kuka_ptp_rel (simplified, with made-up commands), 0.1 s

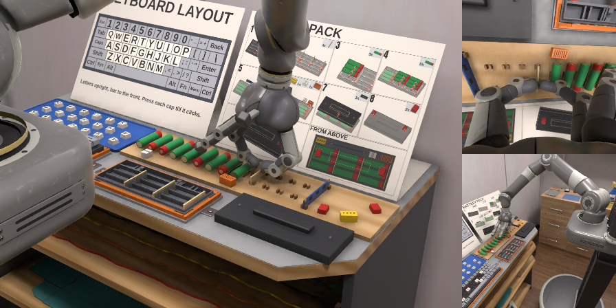R joints 29 63 38 90 -53 49 -79, 659 1 33, 0 13 -99, 3 99 13, 4, tips 0 -15 157, 30 121 160, 0 12 160, -30 125 157. Torso joints 829. Base. Camera -289 -550 589, 76 49 -43, 55 -83 2

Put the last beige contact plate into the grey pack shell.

PTP_REL {A1 -0.06, A2 0.27, A3 -0.11, A4 -0.12, A5 -0.08, A6 -0.18, A7 0.08}
GRIP(4.0)
